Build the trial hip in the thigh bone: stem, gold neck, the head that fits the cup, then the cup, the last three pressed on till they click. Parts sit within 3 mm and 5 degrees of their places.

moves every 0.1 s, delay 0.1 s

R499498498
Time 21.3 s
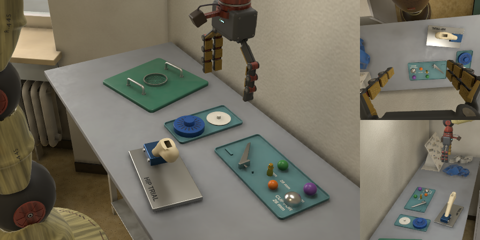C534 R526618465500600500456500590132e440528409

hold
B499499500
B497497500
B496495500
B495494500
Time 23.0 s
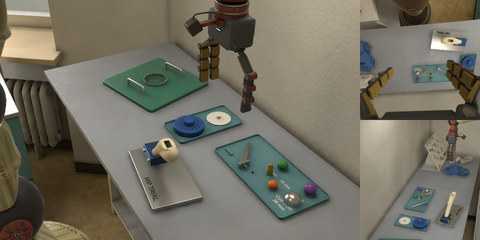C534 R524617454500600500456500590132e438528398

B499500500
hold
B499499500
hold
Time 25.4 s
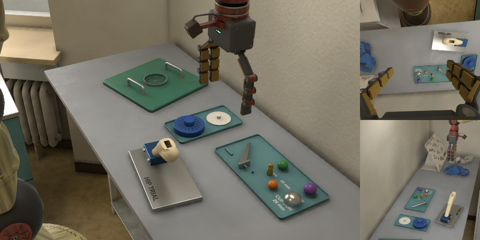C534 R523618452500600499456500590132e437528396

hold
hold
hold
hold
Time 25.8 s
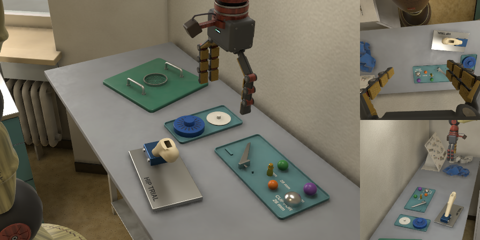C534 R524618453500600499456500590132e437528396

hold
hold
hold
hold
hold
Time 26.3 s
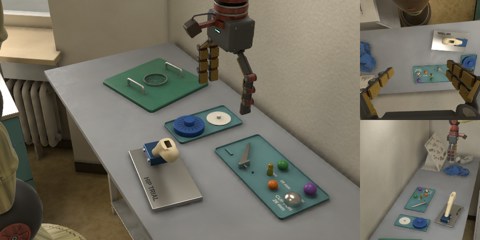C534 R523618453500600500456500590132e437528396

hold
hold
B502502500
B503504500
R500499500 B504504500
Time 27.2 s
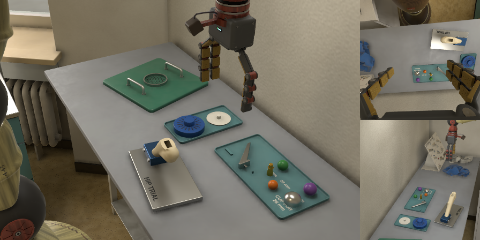C534 R524618455500600499457501590132e438528398

R513534528501523500500
R517543538500530500460
R518545540500536499460
R516544538501539499460
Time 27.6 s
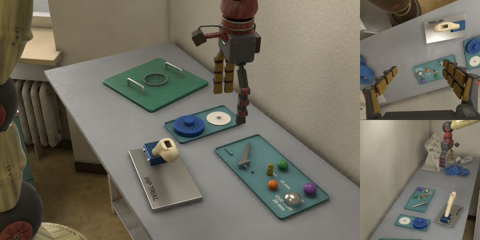C534 R529631466499600499486501599113e449532407

R515543536501541499460
R516543536501542499460
R517544537501542499465
R517545537501540499500
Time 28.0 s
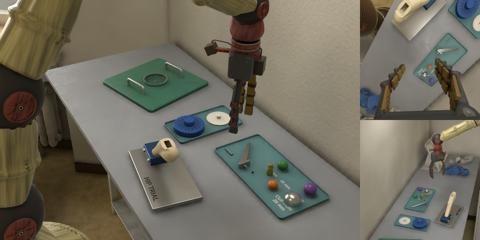C534 R537651482499600499544502590077e463540421

R516546535502537499500
R513545530502533499500
R511543524501527499500
R508538517501519499500
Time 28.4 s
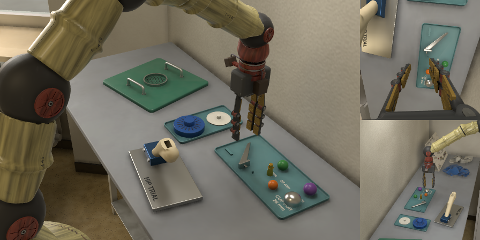C534 R544671498499600499584501554051e475553435

R505531511501510499500
R503520506
R501508501
R500500499501500499500
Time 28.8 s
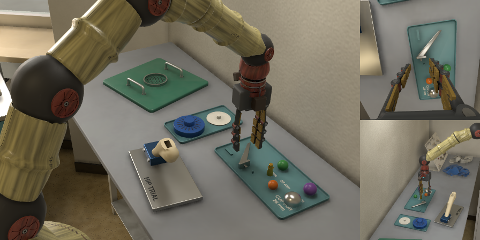C534 R547685504499600499593501538051e481561442

hold
hold
hold
hold
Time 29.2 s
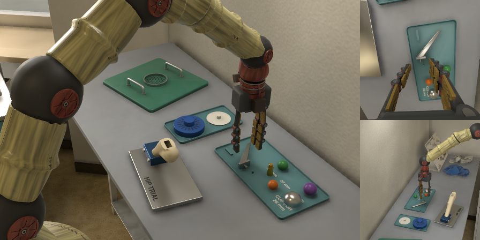C534 R547686504500600500593500538051e481561442

R499497497
hold
hold
hold
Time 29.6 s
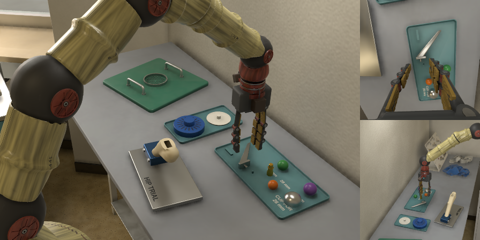C534 R547685504500600500593500538051e481561442

hold
R502510500
R504521501
R503528501
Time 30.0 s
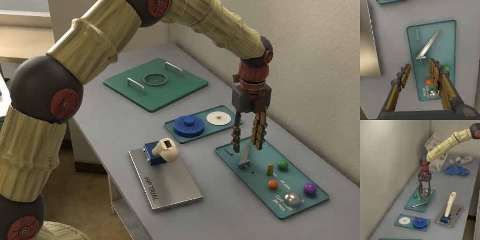C534 R547687504500600500593500538051e481562442

R502527501
R500524499
R499520498501500499460
R499510498501500499460
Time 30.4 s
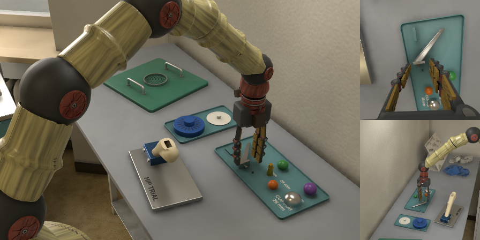C534 R548699505500600499593501538051e485569446

R499503498500500500460
hold
R500498499500500500460
R499498499500500500460
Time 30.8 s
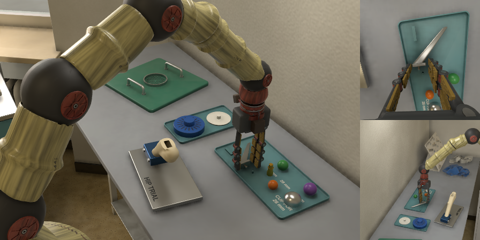C534 R548702504500600500593500538043e486570447

R499498498500500500490
R499498498500500500490
R500498498500500500490
hold
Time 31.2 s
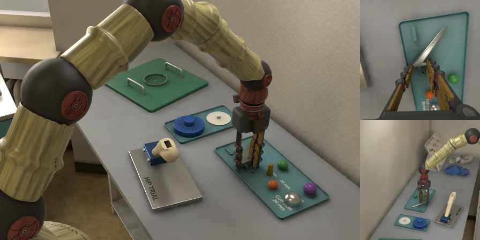C534 R548702504500600499593500538037e486570447

R500496499
R499486499
R498473498501499499500
R493459494503496497500
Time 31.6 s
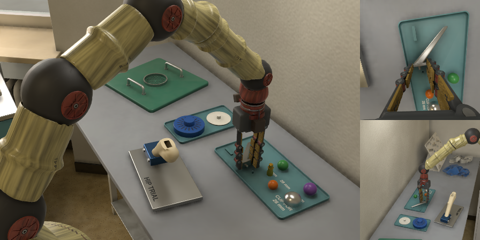C534 R548701504500600499593501538036e485569446

R487451488505492495500
R480452482508486490500
R475459478510481486500e460457463
R473466478510478483500
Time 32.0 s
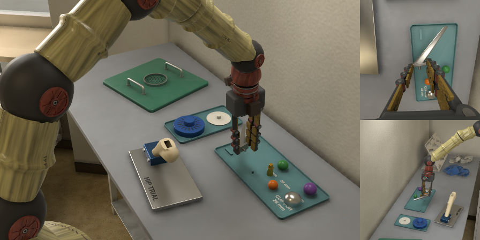C534 R543683501508599507587489548036e474554436

R475470479509478482500
R476474480508479482500
R477473481507480481500
R478474481506480479500
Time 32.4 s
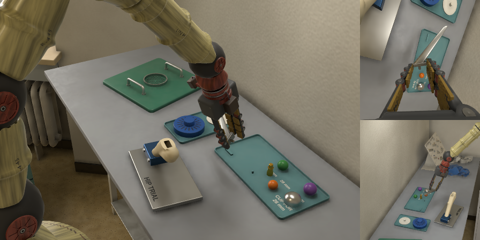C534 R532671492529592527561461568036e454539418

R478474481506480478500
R478475482505482477500
R479475483504484476500
R479476483502485475500
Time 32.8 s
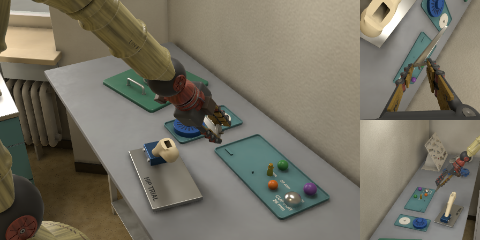C534 R523660484547576545524440577036e437534402

R480476482501486474500
R479476481499488472500
R477478480497490471500
R475480478493494470500e480508476
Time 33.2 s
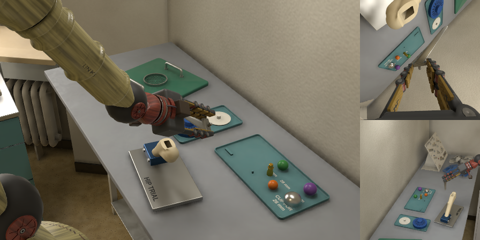C534 R514651477562554557483438577036e424534389

R474483476491497470500
R472487474488501475500
R472490474487505479500
R473494474487507484500
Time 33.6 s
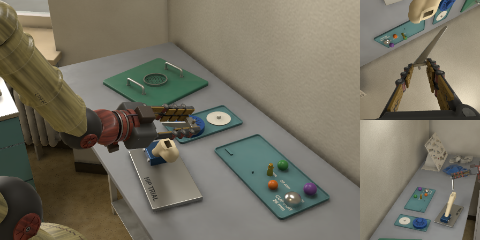C534 R502644468576533555458461582036e418536379

R473498475487508490500
R474501476488510494500
R477505479490510498500
R482508485492509500500
